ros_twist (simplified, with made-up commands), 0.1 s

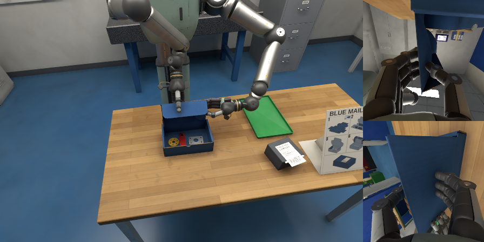R 455 18 189, 67 0 -74, -74 1 -67, 58, tips 0 -43 145, 23 32 146, 0 33 146, -23 34 146. L 446 144 164, -1 -100 -9, 100 -1 1, 10, tips 0 13 144, 23 -17 147, 0 -15 146, -23 -12 145. Base. Camera 1183 13 869, -69 1 -72, 7 100 -4

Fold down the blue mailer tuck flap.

right_twist: {linear: {x: 0.000, y: 0.000, z: 0.000}, angular: {x: 0.00, y: 0.00, z: 0.00}}
right_gripper: {position: 0.043}
right_thumb: {thumb_x: 0.000, thumb_y: -0.010, thumb_z: 0.001}
right_index: {index_x: 0.000, index_y: 0.000, index_z: 0.000}
right_middle: {middle_x: 0.000, middle_y: 0.000, middle_z: 0.000}
right_ring: {ring_x: 0.000, ring_y: 0.000, ring_z: 0.000}
left_twist: {linear: {x: 0.004, y: 0.060, z: -0.001}, angular: {x: 0.00, y: 0.00, z: 0.00}}
left_gripper: {position: 0.015}
left_thumb: {thumb_x: 0.000, thumb_y: 0.017, thumb_z: 0.004}
left_index: {index_x: 0.000, index_y: -0.011, index_z: -0.001}
left_middle: {middle_x: 0.000, middle_y: -0.012, middle_z: -0.002}
left_ring: {ring_x: 0.000, ring_y: -0.013, ring_z: 0.004}
cmd_vel: {linear: {x: 0.000, y: 0.000}, angular: {z: 0.00}}
